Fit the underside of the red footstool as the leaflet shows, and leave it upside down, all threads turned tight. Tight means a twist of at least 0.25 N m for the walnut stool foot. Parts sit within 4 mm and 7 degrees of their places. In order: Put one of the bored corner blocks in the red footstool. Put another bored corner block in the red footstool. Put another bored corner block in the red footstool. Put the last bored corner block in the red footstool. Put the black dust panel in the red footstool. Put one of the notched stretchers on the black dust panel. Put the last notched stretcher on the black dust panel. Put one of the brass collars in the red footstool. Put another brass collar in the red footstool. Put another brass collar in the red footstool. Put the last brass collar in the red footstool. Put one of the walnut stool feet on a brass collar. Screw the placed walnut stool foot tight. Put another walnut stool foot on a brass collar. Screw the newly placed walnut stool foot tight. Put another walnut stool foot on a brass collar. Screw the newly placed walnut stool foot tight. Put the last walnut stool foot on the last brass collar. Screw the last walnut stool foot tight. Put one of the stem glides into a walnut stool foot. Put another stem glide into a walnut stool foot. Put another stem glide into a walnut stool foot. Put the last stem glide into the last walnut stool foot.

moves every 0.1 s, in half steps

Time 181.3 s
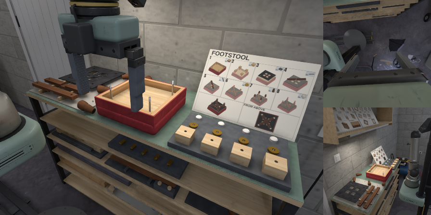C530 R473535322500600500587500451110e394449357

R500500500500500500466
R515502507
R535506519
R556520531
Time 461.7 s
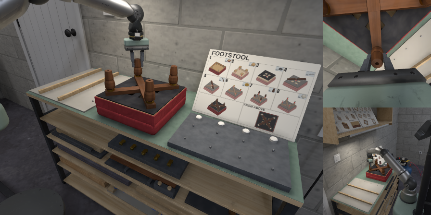C530 R467570475500600500402500482033e388491435

R499498502500602500500
R499498502500594500500
R499498502500576500500
R499498502500550500500
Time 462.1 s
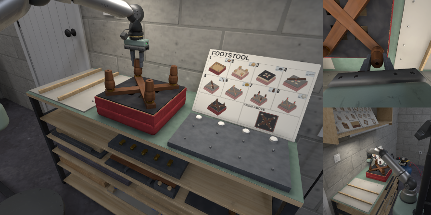C530 R467570475500600500411500545033e386492439

R499498502500522500500
R499498502500506500500
hold
hold
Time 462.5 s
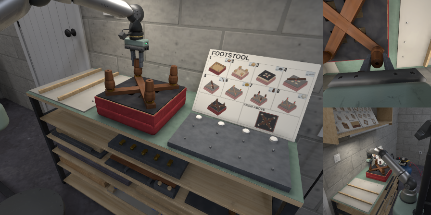C530 R467570475500600499413500550033e386492440

R499498502500498500510
hold
hold
hold
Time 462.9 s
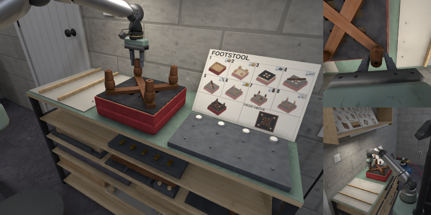C530 R466569476500600499413500549043e385492440

R501500498500484500500e505496489
R501500498500450500500
R501500498500420500500
R500502500500404500500
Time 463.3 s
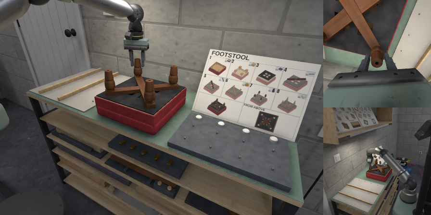C530 R467570475501600500400501507043e387491437

R500500500500398500500
R500500500499398502500
R500500500499398502500
R500500500500398500500
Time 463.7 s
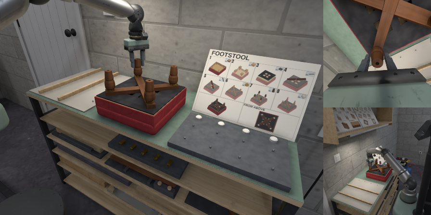C530 R467570475500600499425500433043e389491433

R500498500500396500500
R500500500500396500500
R500502500500398500500
R500500500500398500500
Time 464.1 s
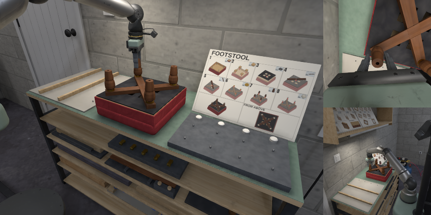C530 R467570476501600500496500400043e391490430

R500500500499398502500
R500500500499398502500
R500500500500396500500
R500500500500398500500
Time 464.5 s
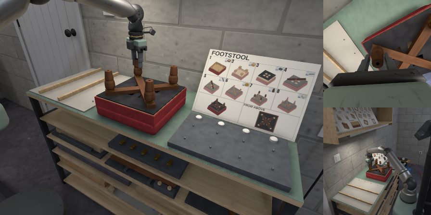C530 R467570476500600500569500428043e394490426

R501500498500398500500
R500500500500396500500
R500500500500396500500
R500500500500398500500e516508479
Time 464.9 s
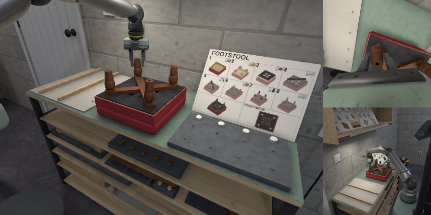C530 R467570476500600500600500499043e396491422

R500500500500398500500
R500500500500398500500
R500500500500398500500
R500500500500396500500
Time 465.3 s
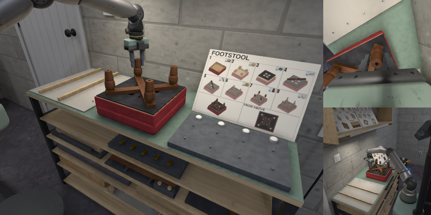C530 R467570475500600500571500571043e399493418

R500500500500396500500
R500500500500398500500
R501502498500410500500
R500502500500436500500
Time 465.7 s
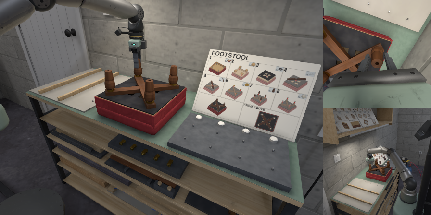C530 R467570475500600500506500600043e401495415

R499502502500464500500
R500500500500486500500
hold
R500500500500500500500
hold
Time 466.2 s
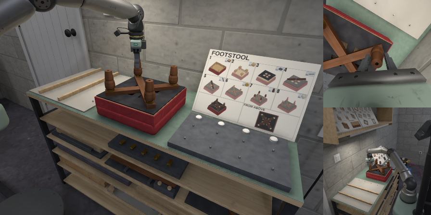C530 R467570475500600500495500600043e402495415

R500500500500500500460
R500500500500500500460
R501500503500500500490
R501500503500500500490
R501500503500514500490
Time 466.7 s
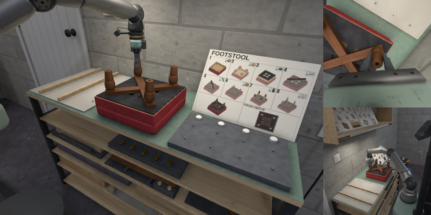C530 R467570475500600499495501600033e402495415

R501500503501540498500
R501500503501568498500
R501500503500588500500
R501500503500598500500
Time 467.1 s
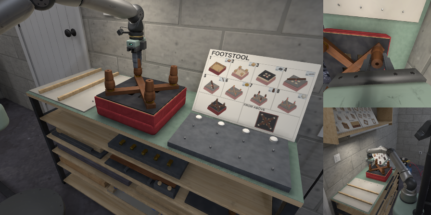C530 R467570475500600499533500594033e400494417

R501500503501604498500e491492509
R499500502501604498500
R499500502501604498500
R499500502501604498500
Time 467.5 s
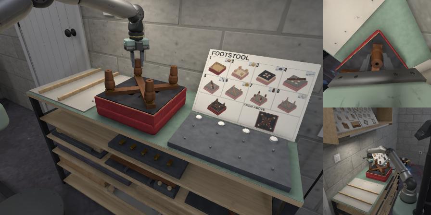C530 R467570475500600499594500533033e398492420

R499500502501604498500
R500500500501602498500
R499500502501602498500
R499500502498604499500
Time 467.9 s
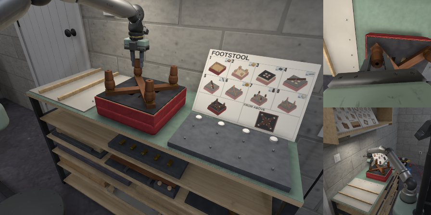C530 R467570475500600500590500456033e395491423

R499500502498604499500
R499500502498602499500
R499500502499602497500
R499500502499604497500
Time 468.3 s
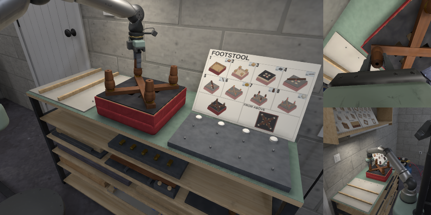C530 R467570475500600500531500405033e393490427

R499500502500604500500
R499500502500602500500
R499498502500602500500
R499498502500602500500
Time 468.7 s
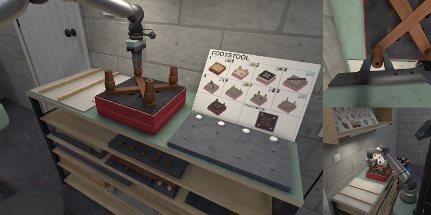C530 R467570475500600500453500412033e390490432

R499498502500604500500e494502513
R499498502500604500500
R499498502500604500500
R499498502500604500500
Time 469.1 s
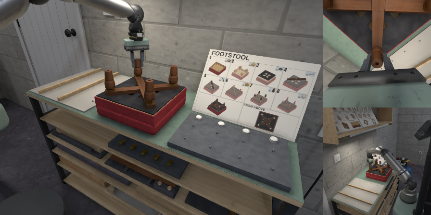C530 R467570475500600500404500472033e388491435

R499498502500604500500
R500498500500596500500
R499500497500580500500
R499500497500556500500
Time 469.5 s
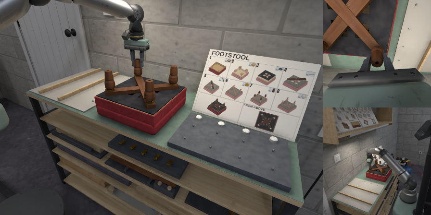C530 R467570476500600500408500539033e386492438

R497500497498526499500
hold
R497500497499504502500
hold
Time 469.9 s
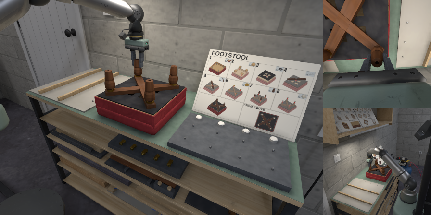C530 R467570476501600500413501549032e386492439

hold
R498500499499502502515
hold
hold
R499502497
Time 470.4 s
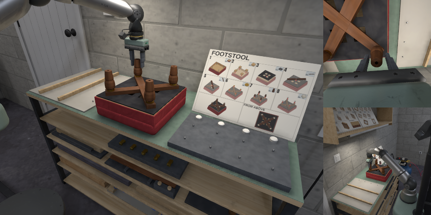C530 R467570476500600500413500549047e386492439

R499486497
R500454500
R502426496500498500500
R504410491497490501500
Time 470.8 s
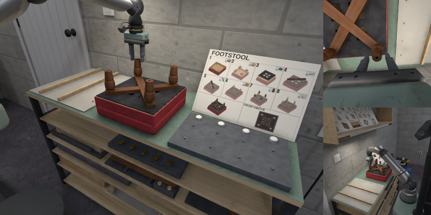C530 R467561475500600500413500549047e385490438

R512422475495476502500
R520462452492454503500
R528496434489440504500
R532510431488436503500
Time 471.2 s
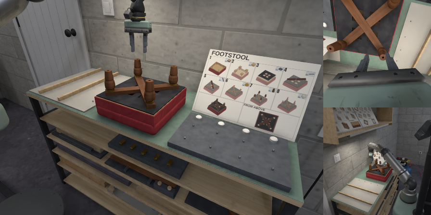C530 R471550465500600494402501519047e388489433

R534516432486434502500
R537518434485434500500
R545518435486434496500
R550516439489436495500
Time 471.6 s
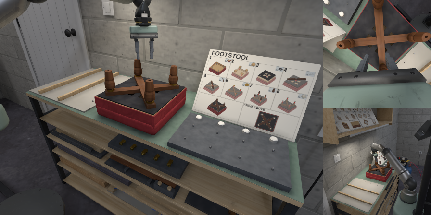C530 R479554451506599484405500468047e391489429

R557516443489436495500
R565518446488434492500
R572518450489434490500
R577516452492436490500
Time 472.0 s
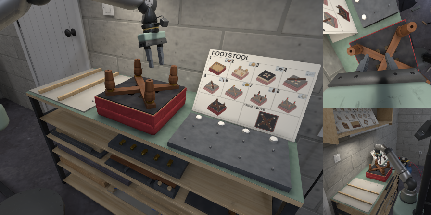C530 R493558438519596482432500426047e396491423

R585516455494434489500
R588516457494434489500
R585516460495438487500
R576522465497444488500
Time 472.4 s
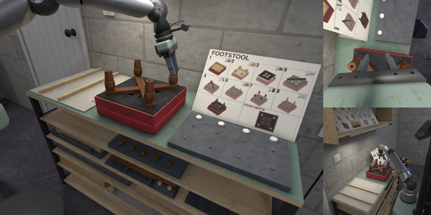C530 R512562428534594491476500403047e404499413

R556528473500456491500
R531538486500476496500
R512532497499492497500
R504516502501498498500
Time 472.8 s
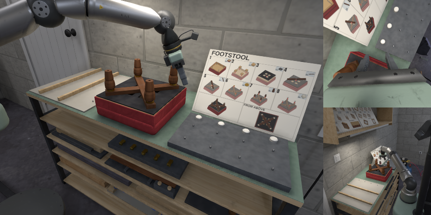C530 R520569425539592498497499400047e409506408

R500504500
hold
hold
B500497500
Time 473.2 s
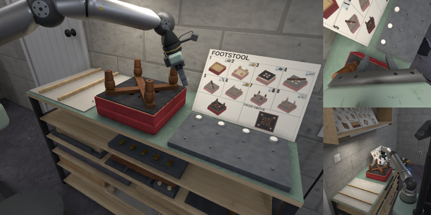C530 R520569425540592499498500400047e409505407

B500491500
B500481500
B500471500
B501461500
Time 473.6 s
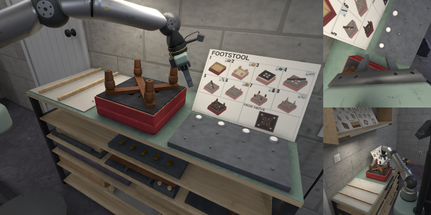C530 R527569421540592499497500400047e416505404

B501453500
B500446500
B500441500
B501437500
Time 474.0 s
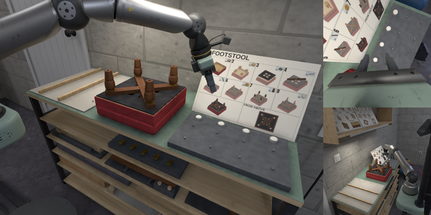C530 R548569409540592499497500400047e436505392

B501435499
B500435499
B501437500
B501440500
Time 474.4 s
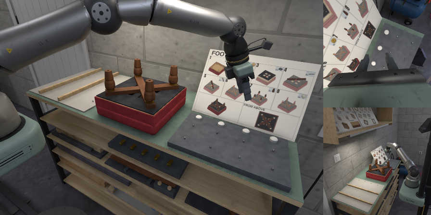C530 R573569395540592499497500400047e462505378

B500444500
B501450500
B501458500
B500466500
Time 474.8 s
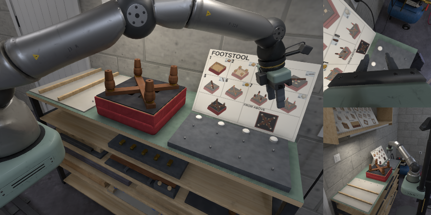C530 R593569384539592499497500400047e482505367

B500476500
B500486500
hold
hold
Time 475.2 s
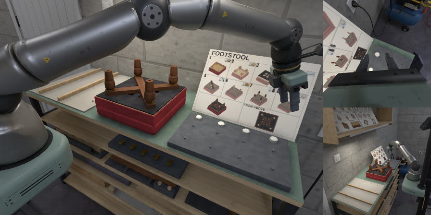C530 R600569380539592499497500400047e488505363

hold
hold
hold
hold
R500534500
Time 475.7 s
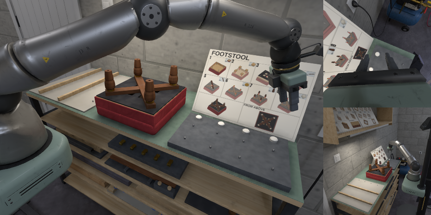C530 R599569380540592499497500400047e488505363

R500568500
R501590503
R501590503
R500576500
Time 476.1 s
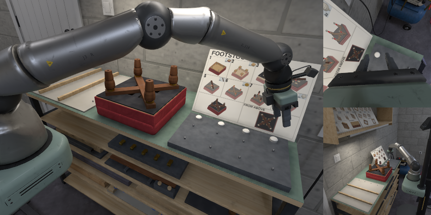C530 R599587381539592499497500400047e490512364

R500552500
R500524500
R500508500
hold
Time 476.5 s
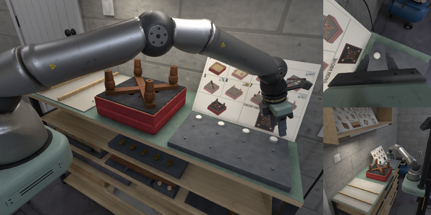C530 R599594381540592499497500400047e491515365

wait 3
R499500502
R497500501
hold
hold
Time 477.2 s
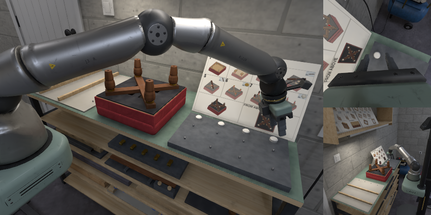C530 R599594381540592499497500400047e491514365

hold
R504530502
R507556503
R507554503
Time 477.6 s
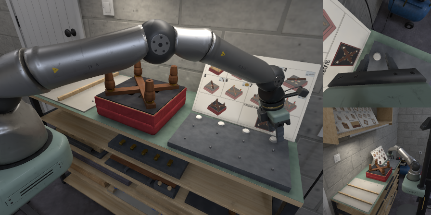C530 R600602381539592499497500400047e492519365

R504534502
R500516500
R500506500
hold
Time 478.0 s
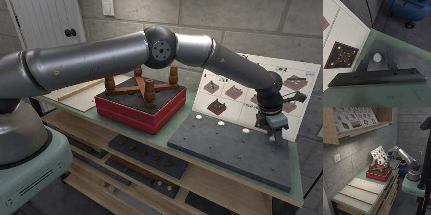C530 R600605381540592499497500400047e493522365

hold
R500500500500500500460
R500500500500500500460
R500500500500500500464
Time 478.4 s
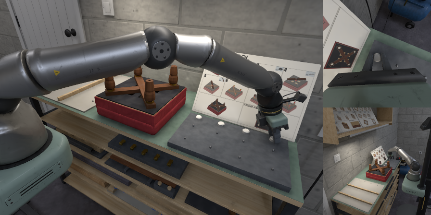C530 R600605381540592499497500400024e493523365

hold
R500494500
R500466500
R496436500
R485414504
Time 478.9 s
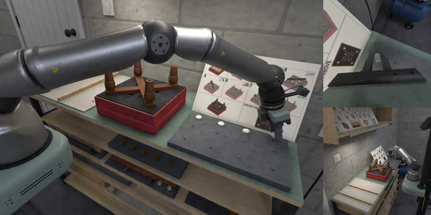C530 R600598381540592499497500400024e492517365

R471410506
R448420511
R429436516
R416452519
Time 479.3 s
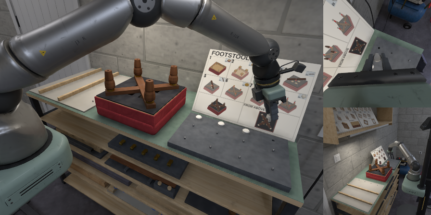C530 R591582383540592499497500400024e482496367

R409464520
R407472521
R404474522
R404474522
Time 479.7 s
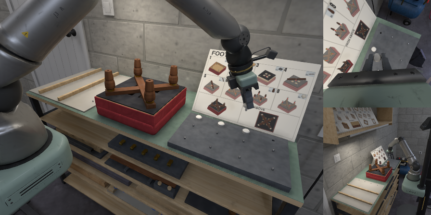C530 R568573389540592499497500400024e467477370

R404474522
R405474520
R407474521
R406474522
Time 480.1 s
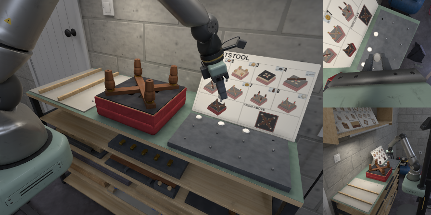C530 R547567393540592499497500400024e451464371

R406474522
R404474522
R405474520
R406474522
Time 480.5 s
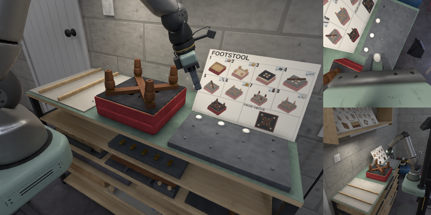C530 R525561398540592499497500400024e434456369

R406474522
R406474522
R407474521
R407474521
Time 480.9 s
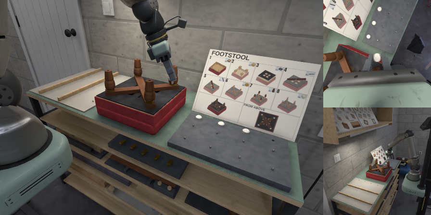C530 R504555403540592499497500400024e419450363

R411476521
R431480516
R453486511
R477494507
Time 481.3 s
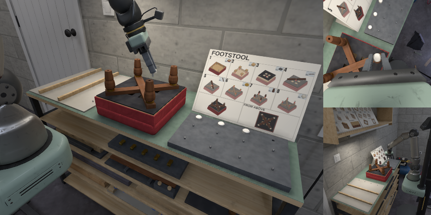C530 R488551407540592499497500400024e411447354

hold
hold
R500500500
R498502499
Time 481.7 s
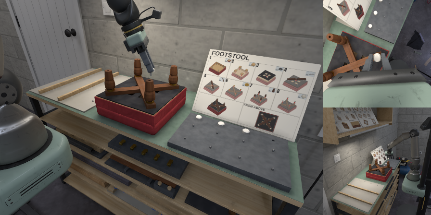C530 R487551407540592499497500400024e411447354

R494510499
R489518499
R494520499
R498518499
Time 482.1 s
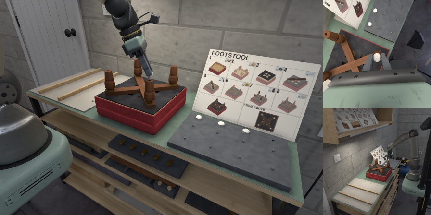C530 R486554407540592499497500400024e411447355

R500516500
R500518500
R500520500
R500518500
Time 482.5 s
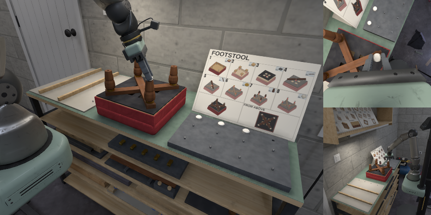C530 R486559407540592499497500400024e412448358

R500512500
hold
hold
R498504499500500500524
hold
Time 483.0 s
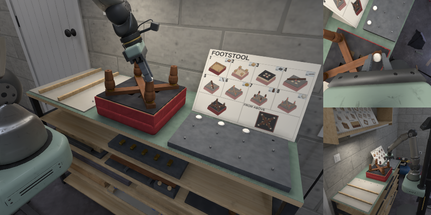C530 R486559407540592499497500400042e413448359

hold
hold
R503482499
R509454500499498502500
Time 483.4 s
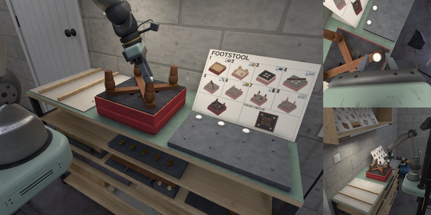C530 R486558407540592499497500400048e412448358

R529456496500496504500
R561494491501494507500
R584526490500494509500
R589538488499492511500e566522548
